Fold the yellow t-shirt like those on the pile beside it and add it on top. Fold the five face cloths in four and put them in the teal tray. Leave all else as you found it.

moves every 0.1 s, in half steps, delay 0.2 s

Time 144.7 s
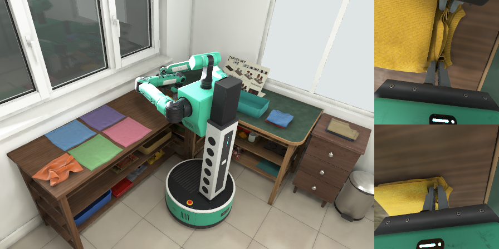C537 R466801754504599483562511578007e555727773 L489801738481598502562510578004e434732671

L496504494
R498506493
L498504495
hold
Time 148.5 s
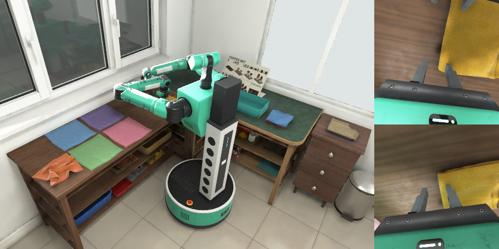C537 R441792725512599491562499578041e523721756 L465792707488599510562500578040e405728637

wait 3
L502500501
R504500501
hold
hold
L503498499
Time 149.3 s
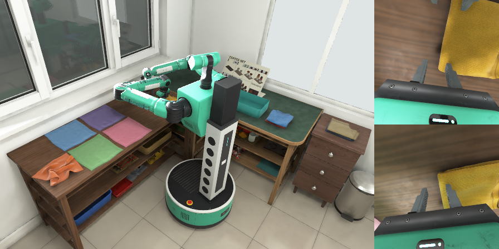C537 R441792726512599491562499578041e524721756 L465792708488599510562500578040e405728638

hold
R503498499 L502500501
R504500501503500499500 L502502505503500499500
R507506505505500498500 L504506512506500496500
R510512508509500495500 L506512517509500495500
R512518509511500494500 L508520518509500493500
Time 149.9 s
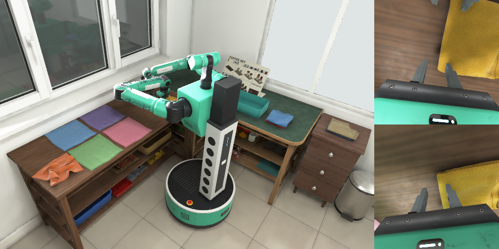C537 R442792726513599493562498578041e524721756 L465792709489599511562498578040e405729638

R510524508 L508524512
R508526507 L508524507503500499500
R507520505 L507520505
R505512504 L506514502
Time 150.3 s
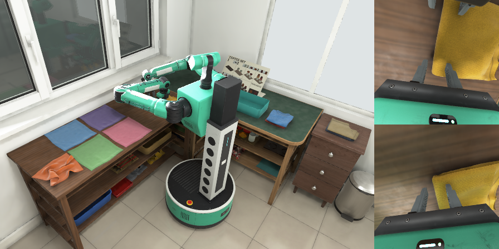C537 R444797728516599498562492578041e523722755 L467797712493599516562492578040e405733638

R504506501 L503506499
L501502498
hold
hold
